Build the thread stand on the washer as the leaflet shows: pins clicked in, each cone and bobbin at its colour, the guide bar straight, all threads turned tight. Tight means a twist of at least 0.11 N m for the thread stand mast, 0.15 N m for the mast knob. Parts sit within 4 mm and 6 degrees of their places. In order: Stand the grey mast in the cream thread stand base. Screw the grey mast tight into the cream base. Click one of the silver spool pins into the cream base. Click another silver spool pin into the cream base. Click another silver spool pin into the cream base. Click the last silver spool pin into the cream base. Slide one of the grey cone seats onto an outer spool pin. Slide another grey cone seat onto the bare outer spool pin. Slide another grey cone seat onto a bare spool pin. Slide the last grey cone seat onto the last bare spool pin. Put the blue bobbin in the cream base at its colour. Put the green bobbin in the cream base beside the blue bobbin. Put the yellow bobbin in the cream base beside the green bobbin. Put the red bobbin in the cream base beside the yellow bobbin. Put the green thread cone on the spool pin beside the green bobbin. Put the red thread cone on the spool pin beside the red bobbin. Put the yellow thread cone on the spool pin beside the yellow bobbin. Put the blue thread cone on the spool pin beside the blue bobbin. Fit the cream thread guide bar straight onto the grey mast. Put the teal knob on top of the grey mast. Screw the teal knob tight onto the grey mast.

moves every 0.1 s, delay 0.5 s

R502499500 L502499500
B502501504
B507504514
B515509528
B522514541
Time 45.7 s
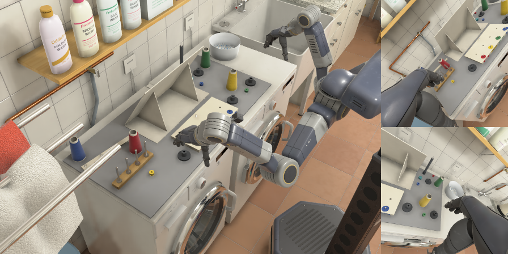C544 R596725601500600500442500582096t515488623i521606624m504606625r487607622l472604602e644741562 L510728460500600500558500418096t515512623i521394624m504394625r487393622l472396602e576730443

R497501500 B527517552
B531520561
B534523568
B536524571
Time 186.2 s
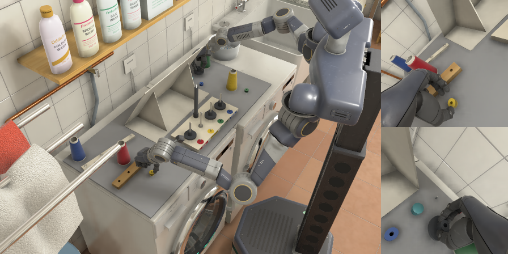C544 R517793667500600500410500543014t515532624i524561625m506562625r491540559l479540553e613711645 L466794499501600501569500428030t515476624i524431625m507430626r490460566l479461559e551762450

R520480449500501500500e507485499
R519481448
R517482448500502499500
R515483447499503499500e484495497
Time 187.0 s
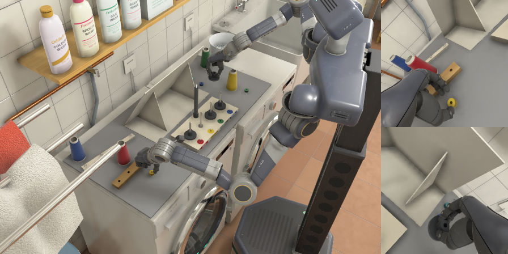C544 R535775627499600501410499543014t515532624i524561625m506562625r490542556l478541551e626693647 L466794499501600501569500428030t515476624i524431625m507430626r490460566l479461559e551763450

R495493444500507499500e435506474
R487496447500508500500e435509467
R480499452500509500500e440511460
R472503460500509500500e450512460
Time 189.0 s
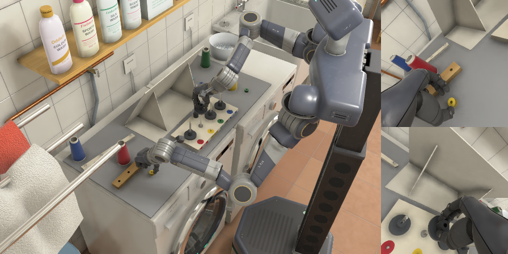C544 R517769563500600500430499571014t514532624i524561625m506562625r490543556l478541551e568701613 L466794499501600501569500428030t515476624i524431625m507430626r490460566l479461559e551763450

hold
hold
R501500500
R500501501500501499500
R500503501
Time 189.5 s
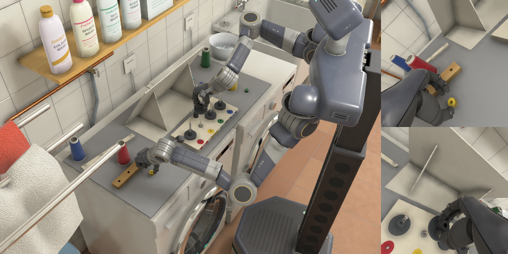C544 R517769563499600500430499571014t514532624i524561625m506562625r490543556l478541551e569701613 L466794499501600501569500428030t515476624i524431625m507430626r490460566l479461559e551763450

R501504500
R502505500
R502505501
R501505501
R501505501
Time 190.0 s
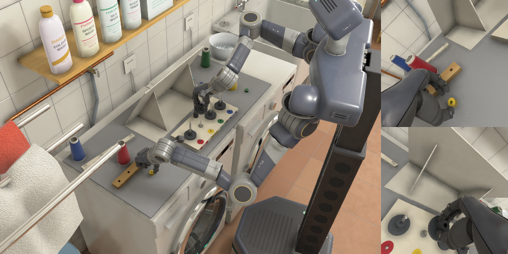C544 R517770563500600500430500572014t514532624i524561625m506562625r490543556l478541551e568701613 L466794499501600501569500428030t515476624i524431625m507430626r490460566l479461559e551763450

R502505500
R502505500
R501503500
hold
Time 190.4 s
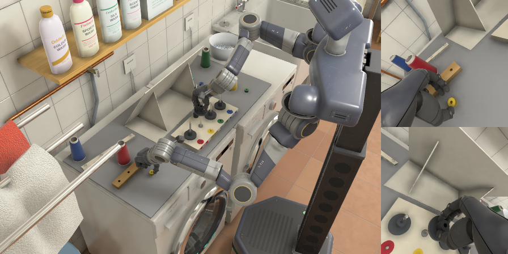C544 R517772563500600500431500572014t514532624i524561625m506562625r490543556l478541551e568703613 L466794499501600501569500428030t515476624i524431625m507430626r490460566l479461559e551763450

hold
R502510501e499502499
R502520501
R501525501499500501500
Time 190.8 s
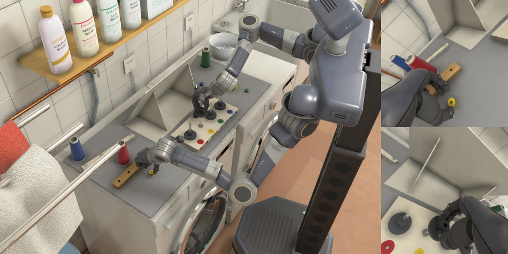C544 R517774563500600500431500572014t514532624i524561625m506562625r490543556l478541551e568704613 L466794499501600501569500428030t515476624i524431625m507430626r490460566l479461559e551763450

R501526500t502514495
R502523501
R502519501e499508497
R502514500
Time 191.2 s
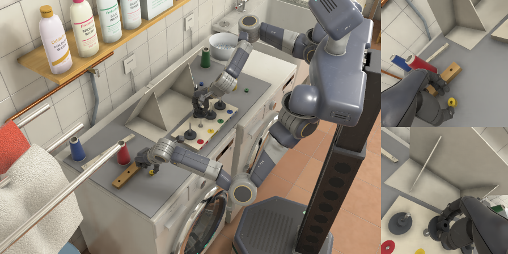C544 R517777563500600500431500572014t514532624i524561625m506562625r490543556l478541551e568705612 L466794499501600501569500428030t515476624i524431625m507430626r490460566l479461559e551763450

R502509500
hold
R501500501
hold
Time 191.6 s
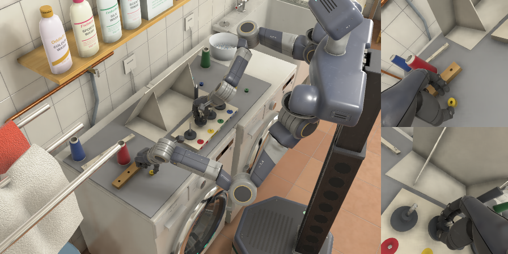C544 R517788563500600499431500572014t514532624i524561625m506562625r490543556l478541551e568712612 L466794499501600501569500428030t515476624i524431625m507430626r490460566l479461559e551763450

hold
R501499500500501500500t501507498i499497499m500496498
R501499500500502500500t500501500i500499500m500499500
R501499501500502500500t500499500i500502500m500501500
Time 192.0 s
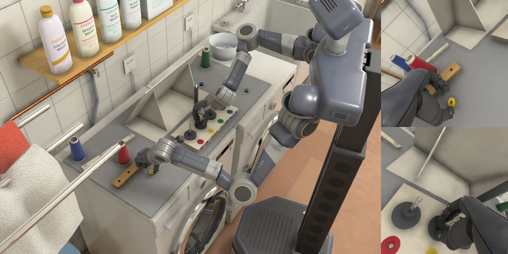C544 R517792563500600500431500572014t514532624i524561625m506562625r490543556l478541551e567713611 L466794499501600501569500428030t515476624i524431625m507430626r490460566l479461559e551763450

Rt500498500i500503500m500503500
Rt500497500i500504500m500504500
R501498500t500494500i500506500m500507500r500499502l500499501
R501489500m500505500r500500504l500498505
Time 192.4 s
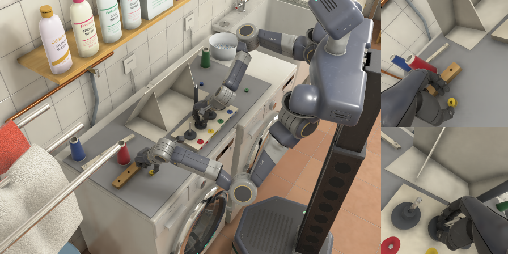C544 R517792563500600500431500573015t514532624i524561625m506562625r490543556l478541551e567714610 L466794499501600501569500428030t515476624i524431625m507430626r490460566l479461559e551763450

R502478500t501497500r500499504
R502466501r500497504e501482504
R502459500i500501500r500498504l501500502e501476504
R503465500r500499505e501481504
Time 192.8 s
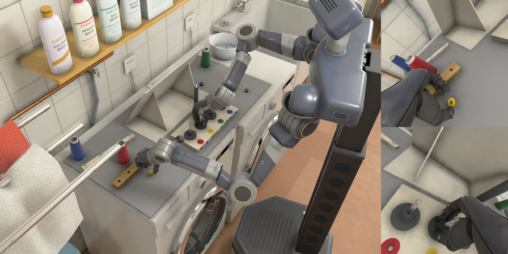C544 R517792564500600500432500574022t514528624i524565625m506566626r490543556l478541551e567714610 L466794499501600501569500428030t515476624i524431625m507430626r490460566l479461559e551763450

R505475500l500500502e502487503 Le499499501
R512484502500501500500l500500502
R520489505
R526491514l500500502
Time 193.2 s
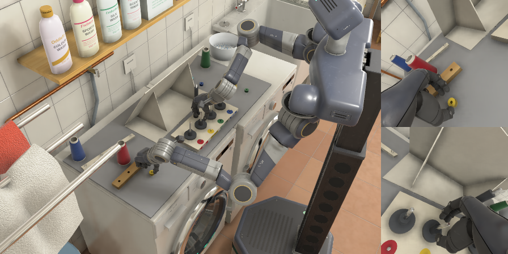C544 R517781564500600500432500574030t515524624i524569625m506570626r490540561l478539556e568709612 L466794499501600501569500428030t515476624i524431625m507430626r490460566l479461559e551762450

R527492526e521491526
R523495537500498500500e529490531
R517499544500497499500l501500500e536492535
R509505550500496499500e541495534
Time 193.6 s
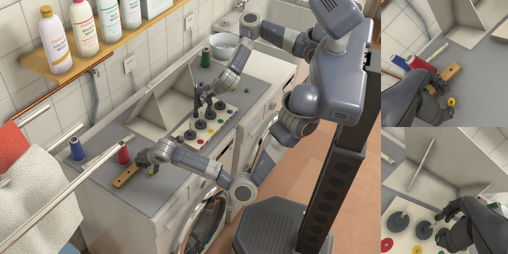C544 R521771564500600500433500574031t515524624i524570625m506570626r490540566l478539558e569702614 L466794499501600501569500428030t515476624i524431625m507430626r490460566l479461559e551762450

R503510553500496500500e544497532
R499514553500496500500e541500525
R495516552501496500500e535504519
R492518551501496500500e530505515
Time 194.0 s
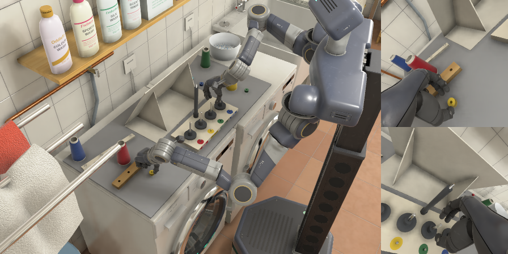C544 R531768577499600500432500573031t515524624i524570625m506570626r490540566l478539560e578699625 L466794499501600501569500428030t515476624i524431625m507430626r490460566l479461559e551763450

R491519550500496501500e526506511
R490521549500496501500e521510508
R488522549500496501500e514512505
R487522548500496500500e508512503
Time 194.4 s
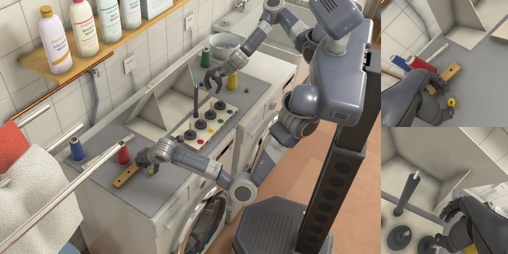C544 R531773600500600500427500569031t515524624i524570625m506570626r490540566l479539559e596697638 L466794499501600501569500428030t515476624i524431625m507430626r490460566l479461559e551763450

R487522545500496500500e504511502
R489518537500497501500e499510500
R492514527500498501500
R494509517
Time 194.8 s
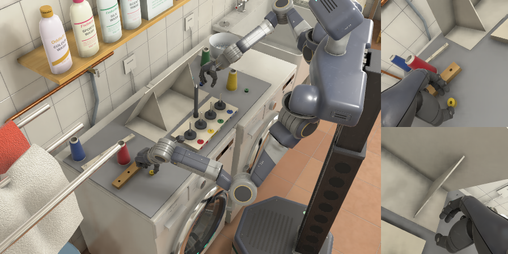C544 R526783622500600500423500564031t515524624i524570625m506570626r490540566l479539559e608700644 L466794499501600501569500428030t515476624i524431625m507430626r490460566l479461559e551763450

R497505509501499501500
R499502503
R501500501
hold
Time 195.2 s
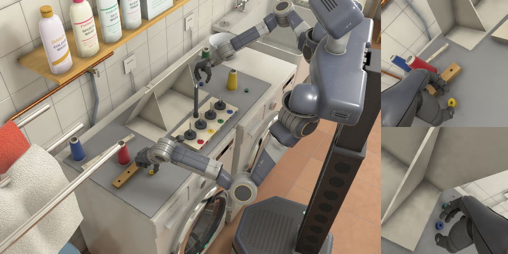C544 R521792641501600500420501559031t515524624i524570625m506570626r490540566l479539559e611704645 L466794499501600501569500428030t515476624i524431625m507430626r490460566l479461559e551762450

hold
hold
hold
hold
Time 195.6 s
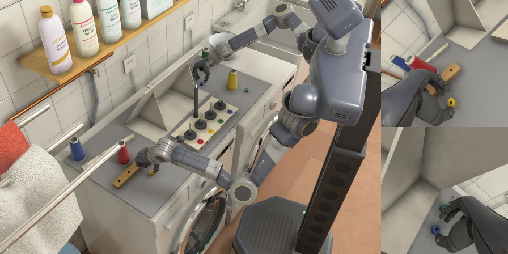C544 R519794645500600500419500558031t515524624i524570625m506570626r490540566l479539559e611707645 L466794499501600501569500428030t515476624i524431625m507430626r490460566l479461559e551763450

R500499498
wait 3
R502505498499501499500t500502500i500499500m500498499
R502511498t501507499i499497500m500496499r500500498l500500499
R502513499t500502500i500499500m500498500r499500500l500499500
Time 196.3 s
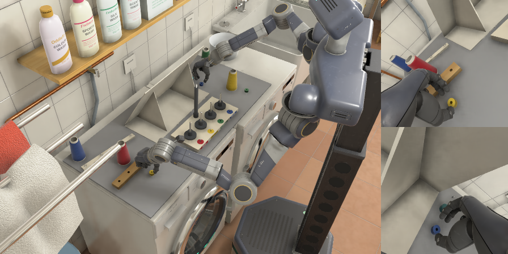C544 R519794644500600500419499558031t515524624i524570625m506570626r490540566l479539559e610707645 L466794499501600501569500428030t515476624i524431625m507430626r490460566l479461559e551763450

R501510500t500498500m500501500r500500501l500500501
R501505499l500500501
R501501499
hold
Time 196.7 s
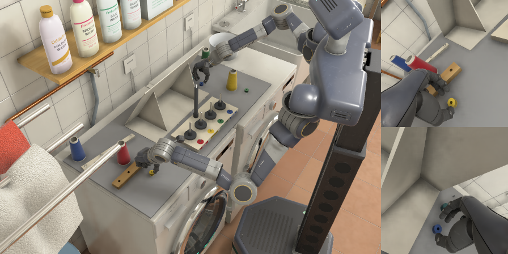C544 R519796644501600499419501559029t515525624i524569625m506569625r490540566l479539559e610708644 L466794499501600501569500428030t515476624i524431625m507430626r490460566l479461559e551763450

hold
hold
hold
R501499500
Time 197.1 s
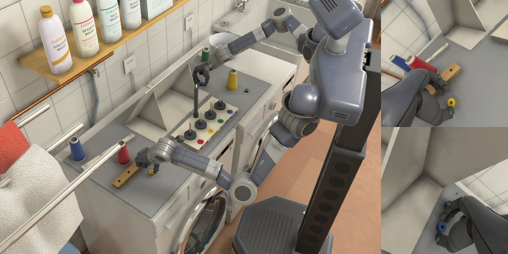C544 R520799644501600499419501559029t515525624i524568625m506569625r490540566l479539560e610711644 L466794499501600501569500428030t515476624i524431625m507430626r490460566l479461559e551763450

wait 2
R500500500t500504500i500496500m500496500
R500501501e497500499
Ri500496500m500496500e496498499
Rt500503500i500496500m500496500
Ri500496500m500496500
Rt500503500i500496500m500496500
Rt500503500i500496500m500496500
Rt500498500i500495500m500495500
